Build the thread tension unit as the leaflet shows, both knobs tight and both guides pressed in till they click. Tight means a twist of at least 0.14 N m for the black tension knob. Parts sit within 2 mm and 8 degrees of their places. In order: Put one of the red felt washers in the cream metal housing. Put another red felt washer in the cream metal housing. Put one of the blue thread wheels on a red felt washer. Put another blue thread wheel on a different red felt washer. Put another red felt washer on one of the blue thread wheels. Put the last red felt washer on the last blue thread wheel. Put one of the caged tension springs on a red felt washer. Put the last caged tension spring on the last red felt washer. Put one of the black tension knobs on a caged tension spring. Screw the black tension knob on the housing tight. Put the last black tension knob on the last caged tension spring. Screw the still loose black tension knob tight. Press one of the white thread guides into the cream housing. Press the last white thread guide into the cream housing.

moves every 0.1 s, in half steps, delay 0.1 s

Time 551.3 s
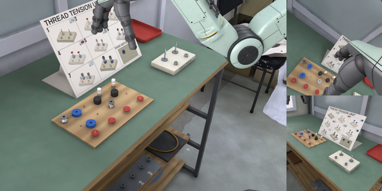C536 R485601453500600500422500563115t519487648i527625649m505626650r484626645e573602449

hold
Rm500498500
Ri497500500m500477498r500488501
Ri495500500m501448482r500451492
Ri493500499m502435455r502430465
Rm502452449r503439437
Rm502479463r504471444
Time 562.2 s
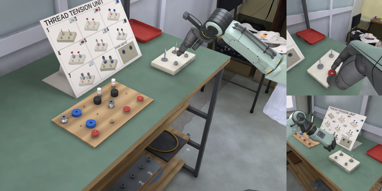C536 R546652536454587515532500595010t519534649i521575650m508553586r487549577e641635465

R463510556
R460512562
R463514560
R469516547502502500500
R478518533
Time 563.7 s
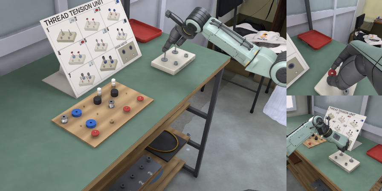C536 R534659555454587516532499595010t519534649i521575650m508553586r487549577e626632474

R500512500
R502510500
R502510500
R500510500
R500510500
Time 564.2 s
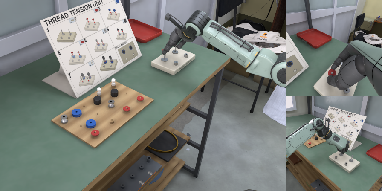C536 R534662555454587516532500595010t519534649i521575650m508553586r487549577e627632474

R500512500
R500512500
R500510500
R500510500
R500510500
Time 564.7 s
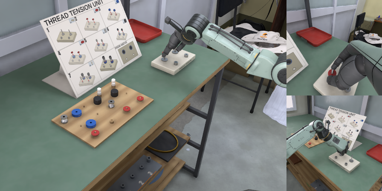C536 R534665555454587516532500595010t519534649i521575650m508553586r487549577e628633474

R500512500
R500512500
R500510500
R500510500
R500512500
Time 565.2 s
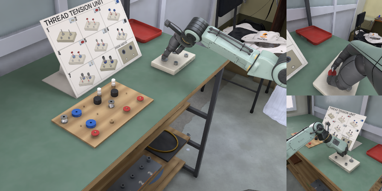C536 R534668555454587516532500595010t519534649i521575650m508553586r487549577e628633473

R500512500
R500510500
R500508500
hold
hold
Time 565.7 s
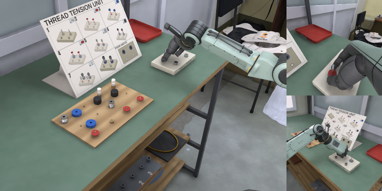C536 R534671555454587516532499595010t519534649i521575650m508553586r487549577e628633473

hold
Rt500501500i500499500
Rt500499500i500501500
hold
Rt500499500i500501500
